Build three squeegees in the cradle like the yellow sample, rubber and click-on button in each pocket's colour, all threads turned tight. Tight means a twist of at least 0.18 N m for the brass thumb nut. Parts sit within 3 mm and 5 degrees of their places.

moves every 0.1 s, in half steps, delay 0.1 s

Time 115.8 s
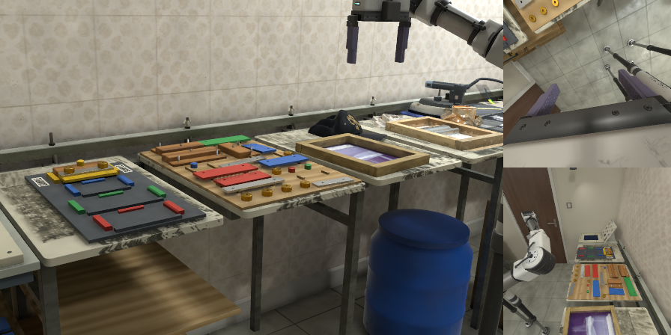C517 R562530552500600500592500539110e599495631

hold
B501501500
B502505502
B504510504
B506515505
B508520507
B510525509
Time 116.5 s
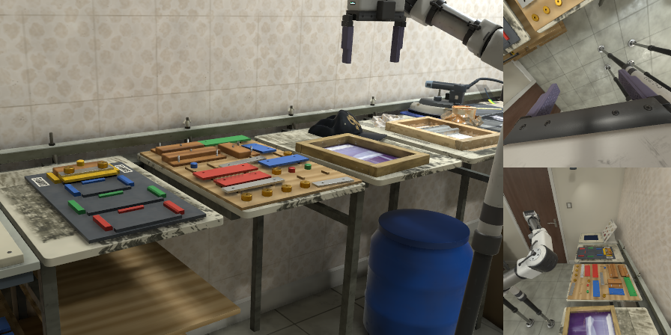C517 R557530550500600500592500540110e592495630

B511529510
B513533511
B514537513
B516540514
B517542515
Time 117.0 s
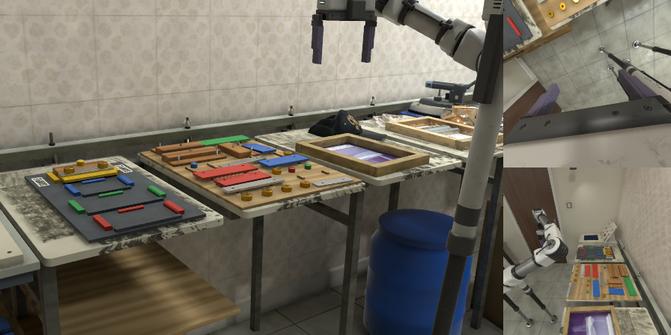C517 R539530544500600500590500543110e569495625

B517544515
B517545516
B518546516
B518546516
B518546516
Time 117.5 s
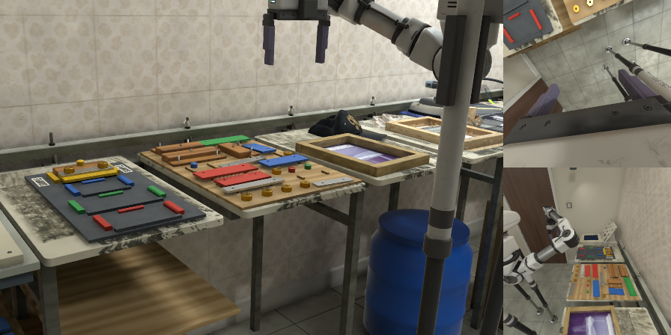C517 R513530535500600500588500548110e538495617

B518545516
B517544516
B516542515
B515539514
B515536512
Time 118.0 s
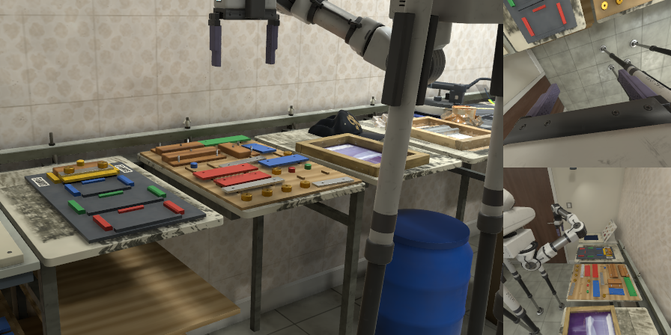C517 R489530524500600500585500553110e510495608

B513532511
B511528510
B509524509
B508519507
B506514505
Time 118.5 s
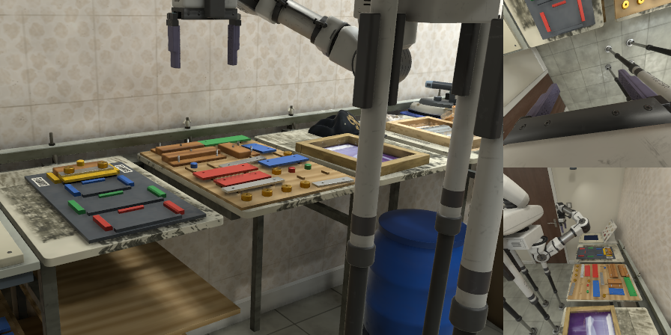C517 R473530517500600500583500556110e492495602

B504509503
hold
hold
hold
hold
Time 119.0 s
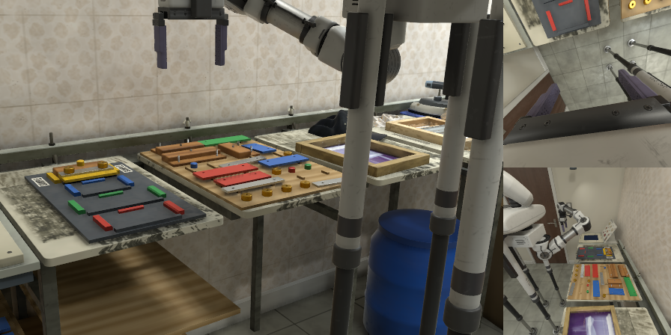C517 R470530515500600500582500557110e489495601

hold
R498506518500494500460
R498514540500488500460
R494524570500480500460
R490532587500472500500e530538574
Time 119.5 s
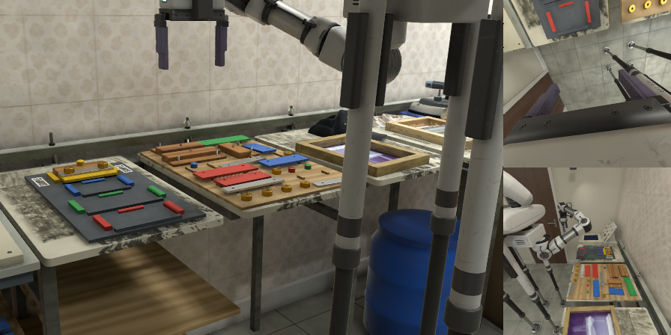C517 R469532520500600500579500561110e491499607

R491536602500468500460e551522584
R490536606502468500468e561516585
R492536606502468500500e571506580
R490538604500466500500e568520574
R490538606500466500500e571520568
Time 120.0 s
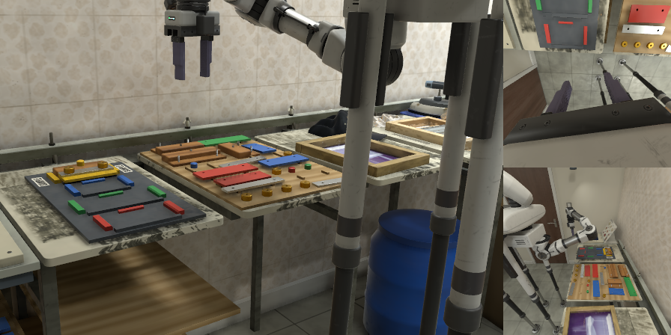C517 R467542549500600500557500582061e507504628

R490538606502466500500e572516560
R490536606502468500500e570520554
R490536606502468500500e573510546
R490536606500466500500e572514542
R490536606500466500500e564526537
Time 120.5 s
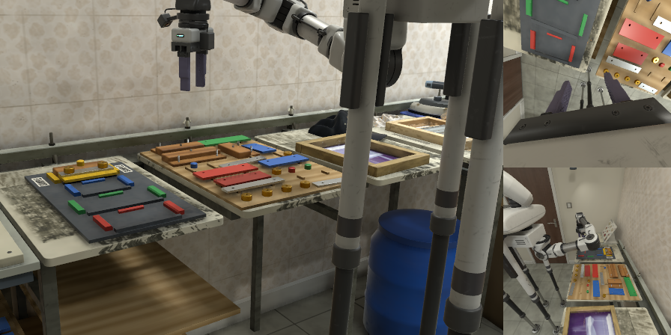C517 R465551573500600500533500594061e525508642

R490538606500466500500
R488538605502466500500
R488536607502468500500
R490536606502468500500e546532519
R490536606502466500500e544530517
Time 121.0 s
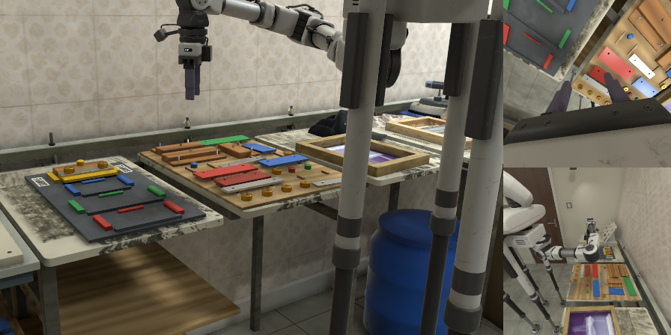C517 R462561601500600500505500600061e539520649

R490536606502466500500e537526512
R490536606500466500500e531528510
R490538606500466500500e527524507
R488536605500466502500
R488536605502468502500
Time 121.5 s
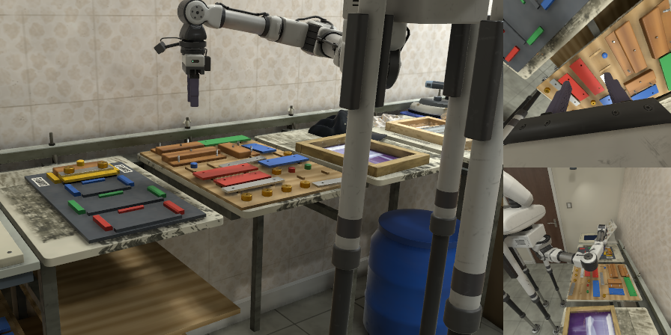C517 R460570628500600500475501597061e547527652

R490538606502468500500
R491544602502468500500e506520503
R489554595502470500500e502518500
R490564585502472500500e496522500
R493572562500480500500e498534498
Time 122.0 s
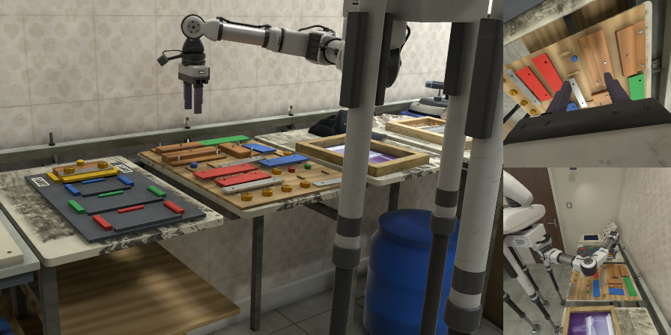C517 R458582654500600500449500586061e548533652

R494566538500488502500e498534498
R496550516e502524498
R497534506502498500500e502516498
R500514502
R500506500
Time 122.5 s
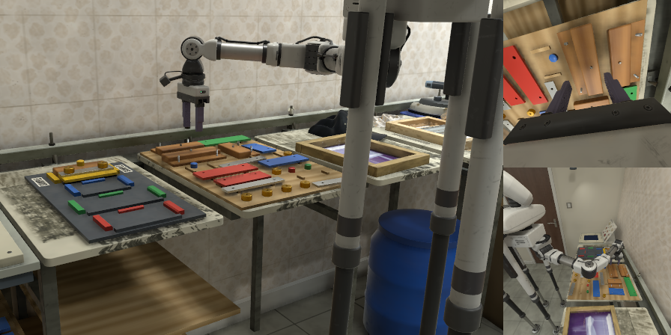C517 R457595661500600500443500582061e547538652

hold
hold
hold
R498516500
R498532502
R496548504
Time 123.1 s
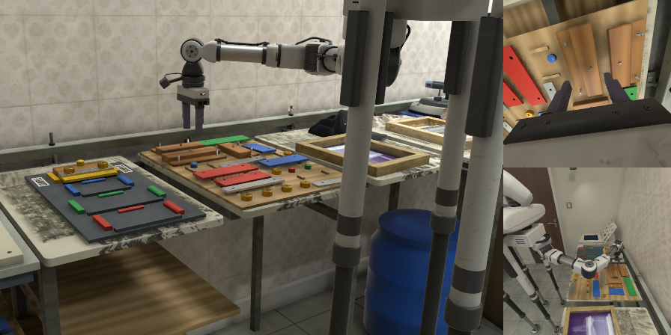C517 R457598661500600500443500582061e547540651

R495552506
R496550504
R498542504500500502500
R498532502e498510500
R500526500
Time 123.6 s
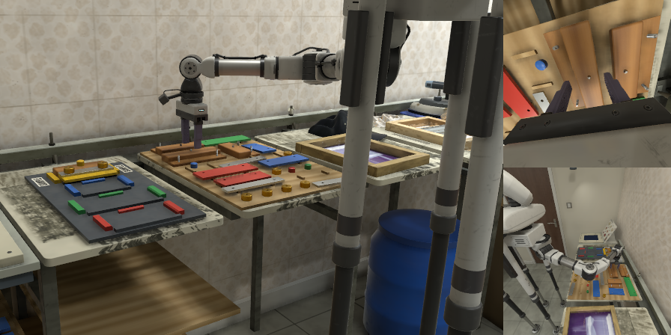C517 R456609662500600500442500582061e546546650

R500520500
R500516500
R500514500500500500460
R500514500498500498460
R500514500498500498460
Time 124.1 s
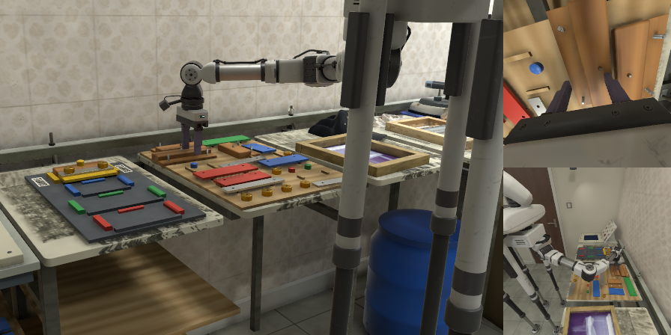C517 R456612662499600501442498582061e546546650

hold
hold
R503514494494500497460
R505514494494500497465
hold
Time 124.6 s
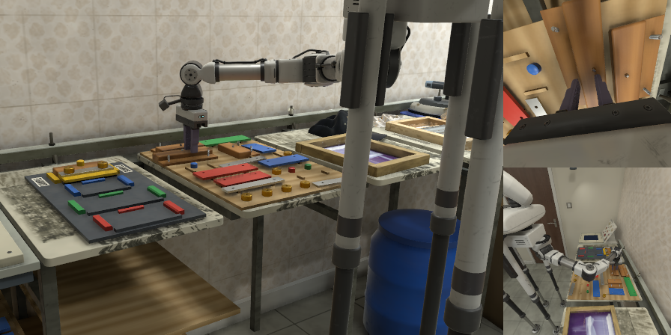C517 R456612662499600501442499582014e546546650

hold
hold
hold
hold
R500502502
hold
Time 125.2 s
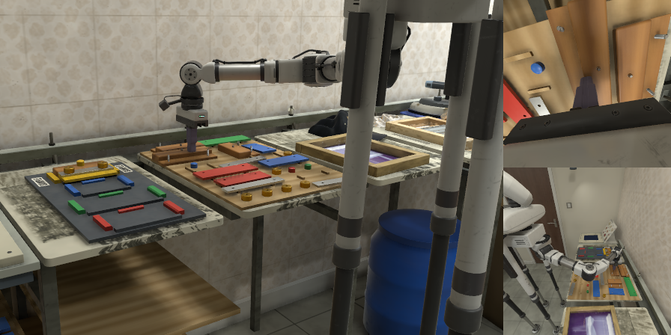C517 R456612661500600500442500582000e546546650

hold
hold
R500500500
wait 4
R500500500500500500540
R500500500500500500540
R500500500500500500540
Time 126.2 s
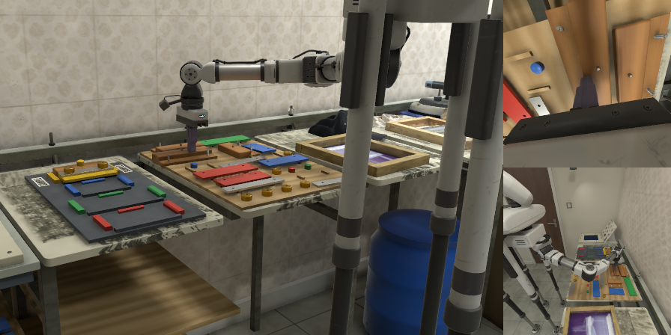C517 R456612662500600500442500582000e546546650

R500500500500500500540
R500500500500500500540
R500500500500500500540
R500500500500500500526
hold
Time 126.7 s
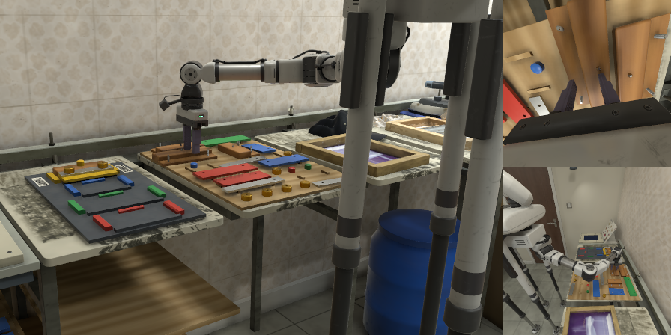C517 R456612662500600500442500582061e546546650

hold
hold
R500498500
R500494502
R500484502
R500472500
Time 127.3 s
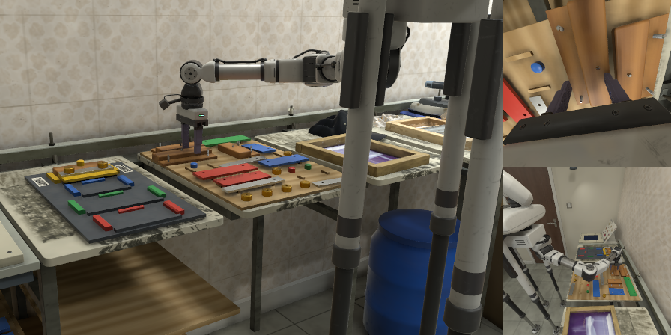C517 R456610662500600500442500582061e546546650

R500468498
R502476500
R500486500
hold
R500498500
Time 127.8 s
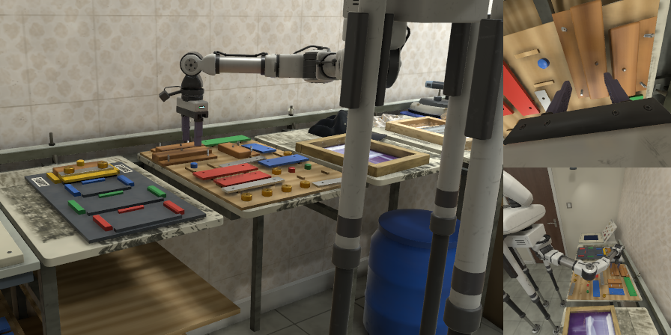C517 R456605662500600500442500582061e546544651

hold
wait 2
R484498502500502500500
R467498504500504500500
R461500504500506500500
R472502503
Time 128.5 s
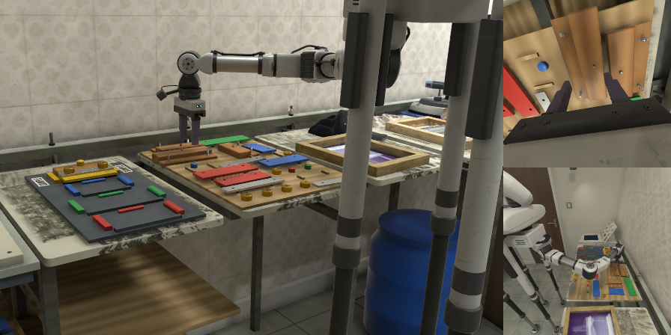C517 R451605662500600500444500583061e541543650

R484500502
hold
hold
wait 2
R508508505500502500493
R515516510
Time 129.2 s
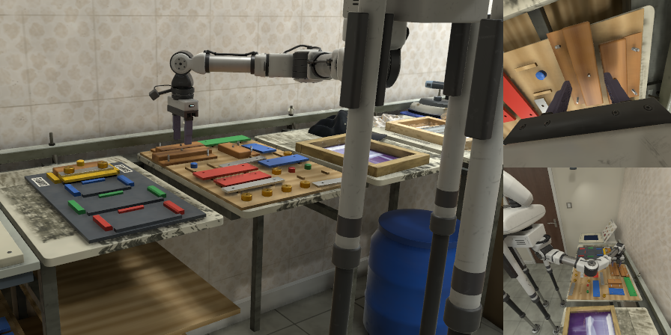C517 R449605663500600500445500584061e539544649

R521524514
R523524513502500500500e522506504
R519520510e518504504
R511512507e508500503
R506508503
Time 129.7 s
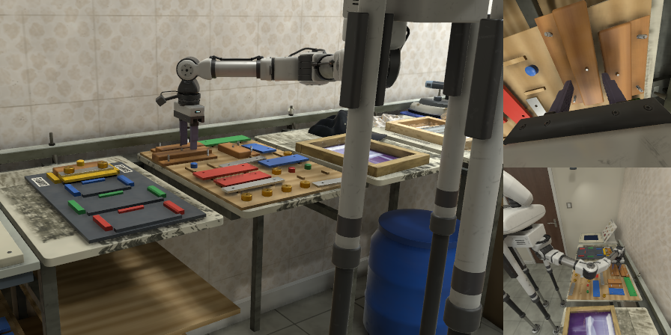C517 R454610666500600501446499584054e544545650

hold
R502500500
hold
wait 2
R500502500
R500506500498500500500
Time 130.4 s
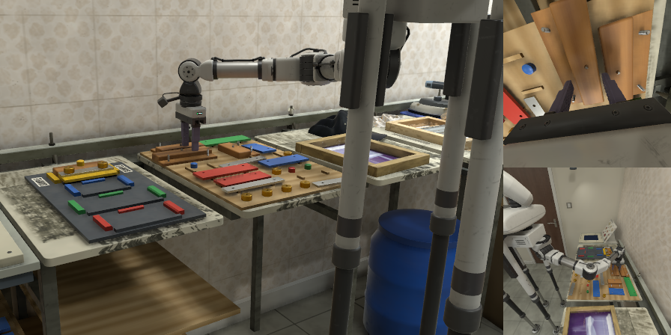C517 R455611666500600501446499584054e544545650

R502510500
R502510500
R502510500
R500510500
R500500500
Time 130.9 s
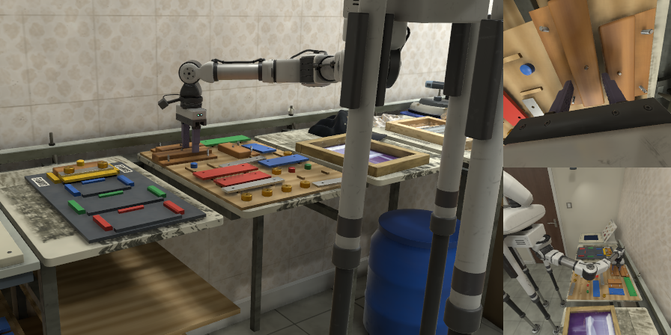C517 R455612666499600500446499584053e544546650

hold
hold
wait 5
R500500498
hold
R502500498
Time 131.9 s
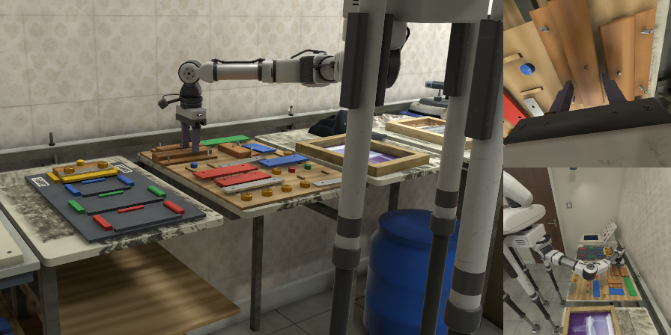C517 R455612666500600500446500584054e544546650

hold
hold
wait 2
R500502500
R500506500
R500508500
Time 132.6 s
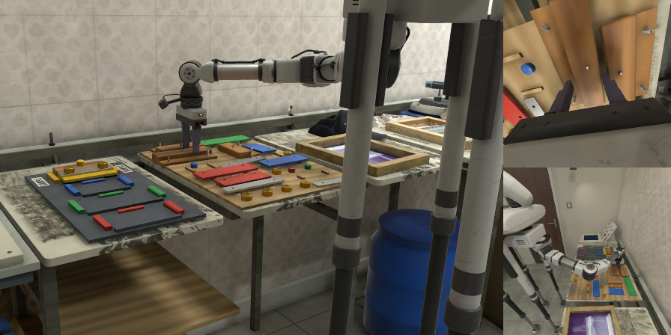C517 R455612666500600500446500584054e545547650

R500508500
hold
hold
R500500500500500500460
R500500500500500500460
R500500500500500500460
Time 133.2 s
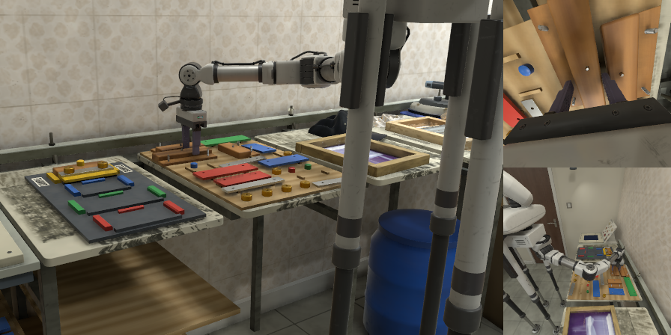C517 R455613666500600500446500584054e545547650

hold
R500500500500500498460
R500500500500500498490
R500502500500500500490
R500502500500500500490
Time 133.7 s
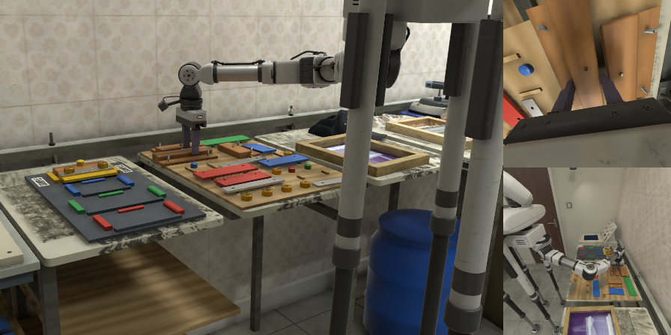C517 R455613666500600500446500584047e544547650

hold
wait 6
R500480498
R498458496
R494440483
R488440462
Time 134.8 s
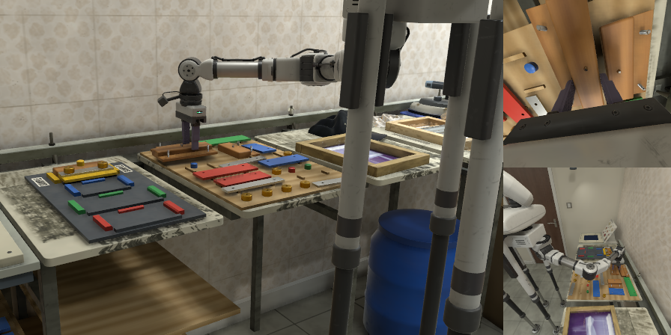C517 R455607665500600500446500584047e544544650

R477452433e484474500
R470468410500498500500
R466484394
R464494389
R464500387498498500500e451504484
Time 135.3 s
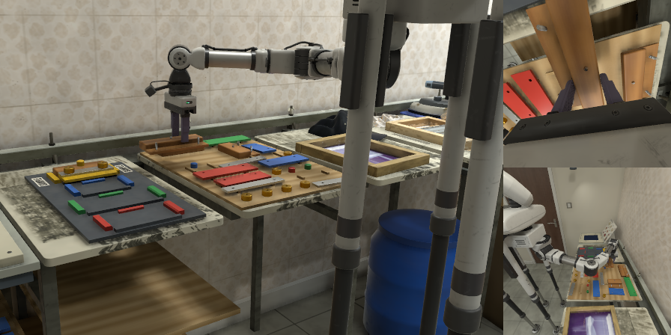C517 R447599642500600501445500584047e538542649

R464500387e448502482
R462498387e446498480
R464500387500498500500
R464500387
R464500387
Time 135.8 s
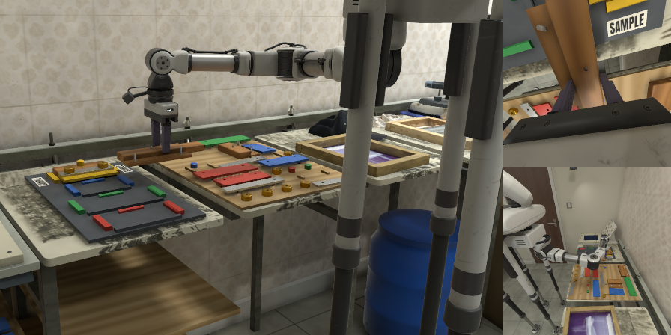C517 R438600614501600501444500583047e523542643

R462498389498498500500e434500462
R462498389e434500458
R464500389e431500452
R466506390e437504451
R468514406500498502500e443506451
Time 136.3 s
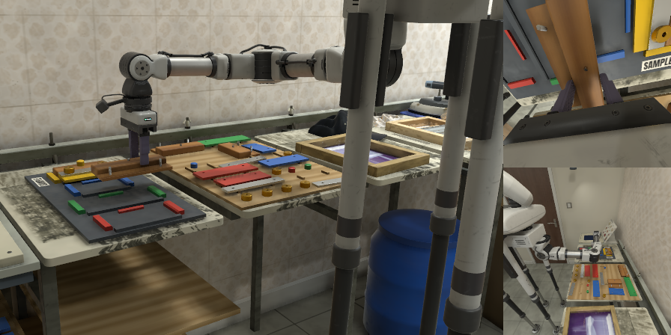C517 R428600585501600500443500582047e506543632

R474522425e455512457
R485524454e475514473
R493522477e489512487
R499514494498500500500
R500506498
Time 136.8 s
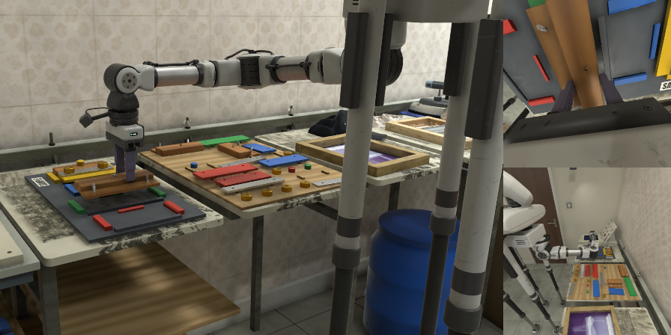C517 R425606574500600500442500582047e500545626

R500500500
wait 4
R500502498
R500506496
R501508494
R501508494502498500500
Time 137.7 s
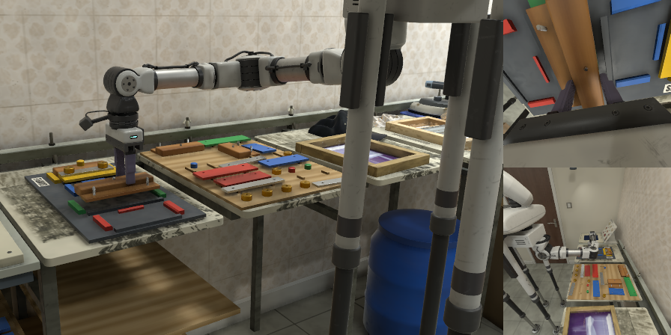C517 R425607573501600500442500582047e499546625

R501508494
R502510496
R502510498
R502510498
R500510498
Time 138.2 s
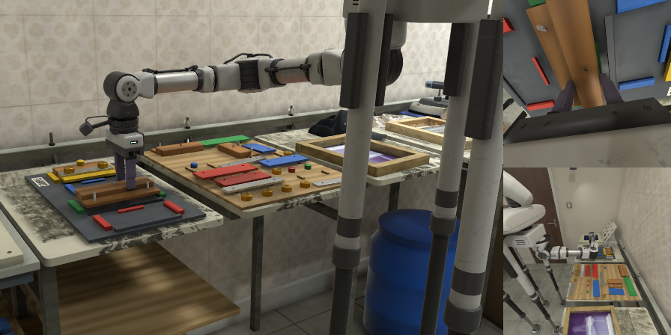C517 R425610572500600501442500581047e499548625

R500512498
R500512500
R500512500
hold
R500502500500500500510
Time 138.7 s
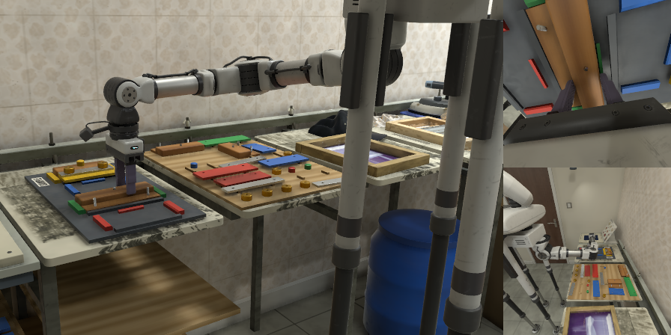C517 R425613572500600501442500581047e499549624

R500500500500500500506
hold
hold
hold
hold
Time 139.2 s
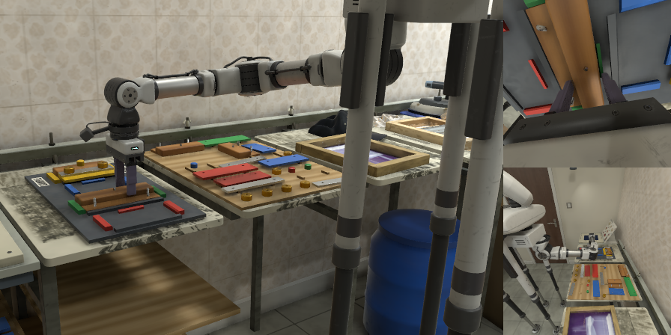C517 R425613572500600501442500581053e499549624

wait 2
R500480502
R502460504500500500508
R504444519e506468515
R508446537e515464524
R512456570
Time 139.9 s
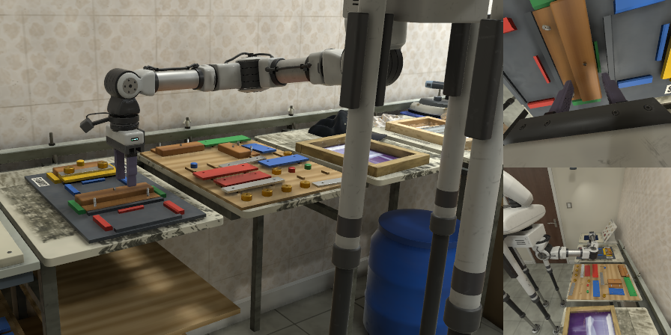C517 R426604575500600501442499581053e501544627

R520472595
R522486609
R522494613
R521500615e552494538
R521500615e554490536
